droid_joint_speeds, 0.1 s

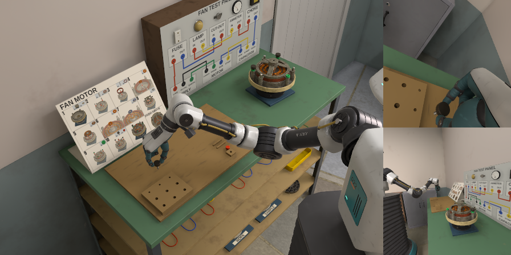R joints 32 35 90 50 -83 -21, 565 -394 121, 5 2 -100, 91 40 5, 9, tips 15 30 124, 15 63 126, 7 45 63, -10 43 56, -22 42 51. Torso joints 344. Base. Camera 459 525 1098, -2 -74 -67, -100 6 -4

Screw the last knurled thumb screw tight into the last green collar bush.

[0.13, 0.59, -0.25, 0.96, -0.22, -0.76, 1.00, 0.000, 0.000, 0.000, 0.000, 0.000, 0.000, 0.000, 0.000, 0.000, 0.000, 0.000, 0.000, 0.000, 0.000, 0.000, 0.000, 0.000, 0.000, 0.00]
